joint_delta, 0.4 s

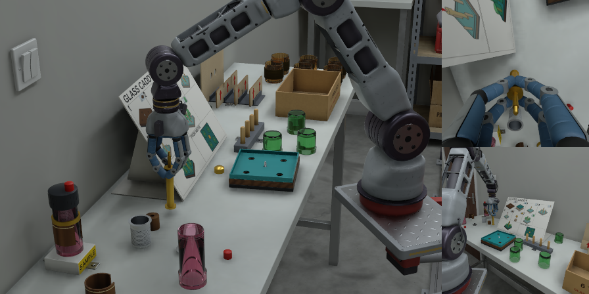R joints 5 26 93 0 61 -145, 882 -46 938, 0 0 -100, -77 64 0, 0, tips 19 -6 146, 18 5 146, -18 6 146, -18 -6 146. Torso joints 291. Base. Camera 1241 1463 1672, -28 -87 -40, -95 31 -2

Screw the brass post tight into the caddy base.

R552380642500479448500t500513494i500480490m500480490r500520490 B500500500
